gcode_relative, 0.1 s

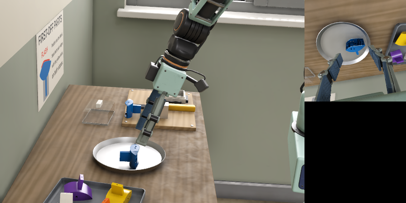R 452 11 919, 34 8 -94, -25 97 -1, 73. Base. Camera 215 1124 1427, 18 -92 -36, -98 -21 5

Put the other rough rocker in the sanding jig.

G91 G1 X-0.2 Y0.2 Z-3.1 A0.3 B0.4 C-0.2 S70.2
